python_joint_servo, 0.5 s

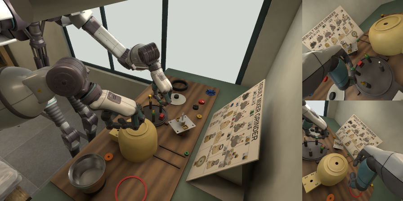R joints 75 51 -53 104 64 -68 14, 747 -216 197, -1 1 -100, 87 50 0, 13, tips 24 35 133, 26 82 135, 9 54 93. L joints 50 23 -31 106 27 -85 18, 732 89 89, 0 1 -100, -95 32 0, 3, tips 24 -40 133, 27 -73 135, 9 -55 79. Torso joints 517. Base. Camera 1026 -508 629, -40 67 -62, 87 50 -2
right.servo_j([1.301, 0.895, -0.920, 1.813, 1.122, -1.193, 0.251])
right.gripper.move(0.013)
right.move_thumb(0.024, 0.035, 0.133)
right.move_index(0.026, 0.082, 0.135)
right.move_middle(0.009, 0.054, 0.093)
left.servo_j([0.875, 0.401, -0.535, 1.845, 0.471, -1.482, 0.316])
left.gripper.move(0.003)
left.move_thumb(0.024, -0.040, 0.133)
left.move_index(0.027, -0.073, 0.135)
left.move_middle(0.009, -0.055, 0.079)
torso.move(0.517)
base.move(0.000, 0.000, 0.000)

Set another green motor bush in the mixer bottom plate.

right.move_thumb(0.024, 0.034, 0.133)
left.servo_j([0.861, 0.401, -0.539, 1.836, 0.463, -1.460, 0.313])
left.gripper.move(0.000)
left.move_thumb(0.025, -0.046, 0.131)
left.move_index(0.028, -0.067, 0.133)
